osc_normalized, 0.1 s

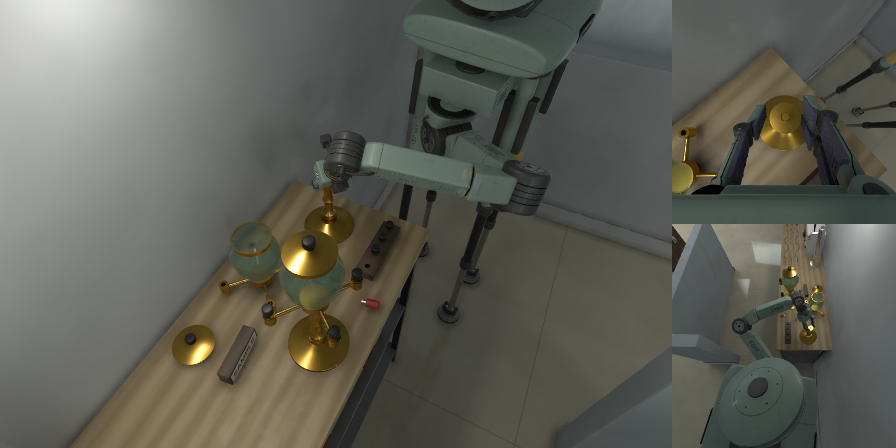R 560 -158 160, -30 -45 -84, -84 55 0, 46. Base. Camera 1170 336 922, -52 -40 -76, -60 80 -1

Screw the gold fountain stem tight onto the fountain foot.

[0.000, 0.000, 0.000, 0.001, -0.001, 0.216, 0.24, 0.000, 0.000, 0.000]
